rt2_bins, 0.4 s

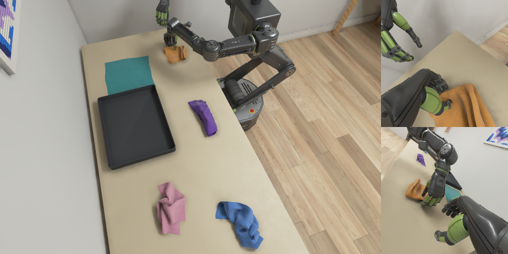R 483 -292 886, 12 24 -96, 49 83 26, 49, tips 15 15 125, 21 79 126, 4 79 125, -13 79 122, -28 81 109. L 474 -149 804, 0 15 -99, -1 99 15, 28, tips 15 -25 124, 21 -68 126, 4 -68 125, -12 -69 122, -28 -70 109. Base. Camera 789 1081 1835, -17 -49 -85, -95 33 0

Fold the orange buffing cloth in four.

0 128 128 128 128 128 128 125 128 128 128 128 128 128 128 128 128 128 128 128 128 128 128 129 123 129 102 128 127 155 128 131 128 128 126 128 128 126 128 128 126 128 128 125 128 128 128 128
